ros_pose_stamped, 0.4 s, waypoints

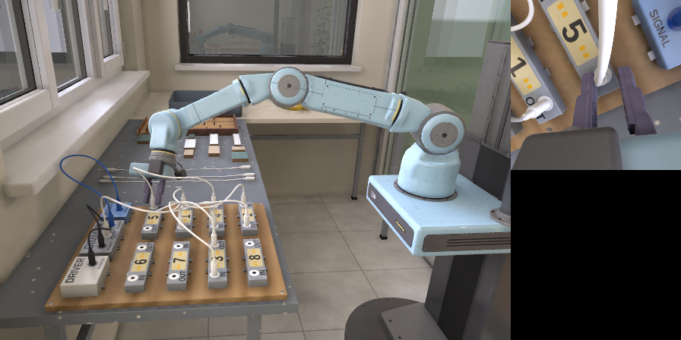R 791 37 51, 15 53 -84, 96 -29 -1, 21. Camera 641 968 500, -10 -92 -37, -99 10 2
pose: {position: {x: 0.7912, y: 0.0367, z: 0.0509}, orientation: {x: -0.772, y: -0.568, z: -0.226, w: 0.174}}
gripper: {position: 0.0210}

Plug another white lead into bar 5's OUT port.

pose: {position: {x: 0.7882, y: 0.0363, z: 0.0583}, orientation: {x: -0.772, y: -0.568, z: -0.226, w: 0.173}}
